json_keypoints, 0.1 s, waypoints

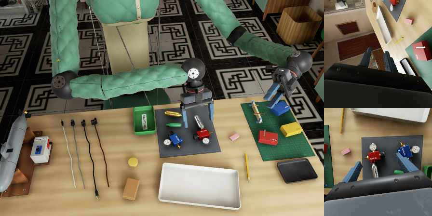R 774 166 90, 43 3 -90, 7 -100 -1, 98. L 822 416 183, 51 -80 -31, 19 46 -87, 36. Camera 1373 -117 920, -64 15 -76, 24 97 -2
{"right": {"points": [721.8, 162.2, 197.8, 769.9, 225.0, 89.9, 777.5, 107.3, 89.3]}, "left": {"points": [760.0, 512.0, 220.5, 826.9, 428.7, 159.2, 816.1, 403.1, 207.6]}}

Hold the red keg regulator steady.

{"right": {"points": [728.1, 176.7, 189.6, 774.1, 238.3, 80.2, 779.8, 120.5, 79.8]}, "left": {"points": [759.8, 512.5, 219.6, 827.2, 429.2, 158.8, 816.3, 403.7, 207.3]}}
